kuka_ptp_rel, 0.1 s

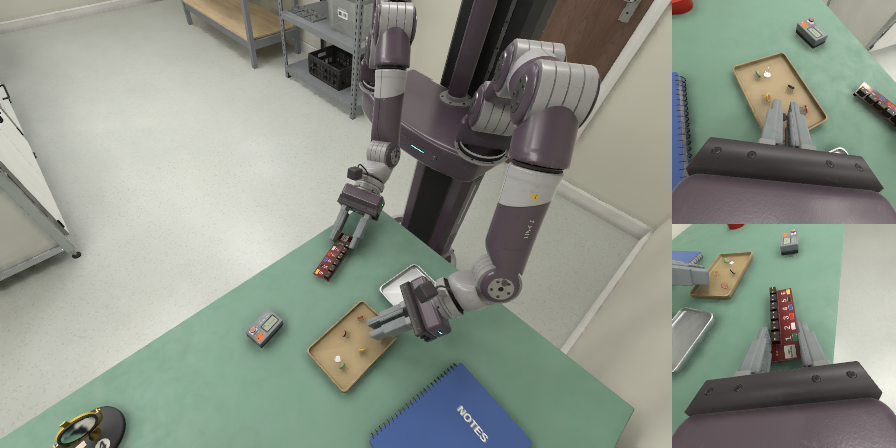R joints -50 8 83 58 40 -33 158, 459 163 19, 78 37 -51, 43 -90 0, 39. L joints 39 36 29 87 -89 -47 -146, 538 371 33, 72 -36 -59, -46 -89 -2, 11. Torso joints 655. Camera 756 525 628, -39 -52 -76, -81 59 2

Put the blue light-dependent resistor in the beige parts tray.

R: GRIP(0.0)
L: GRIP(7.9)
